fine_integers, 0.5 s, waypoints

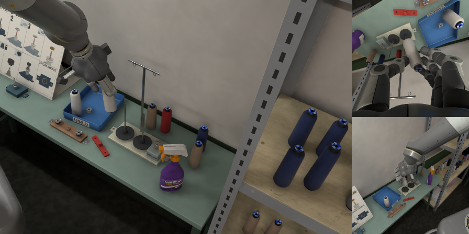R 522 199 923, 40 2 -92, 4 100 4, 27, tips 0 -13 174, 30 33 178, 0 37 183, -30 33 178. Camera 129 -537 1642, 49 52 -70, 79 -60 10
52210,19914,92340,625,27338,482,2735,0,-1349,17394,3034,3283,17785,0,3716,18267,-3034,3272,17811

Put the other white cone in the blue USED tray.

55273,29344,87189,8614,25949,-1098,1286,0,-232,16900,3034,3268,17819,0,1974,17918,-3034,3281,17769
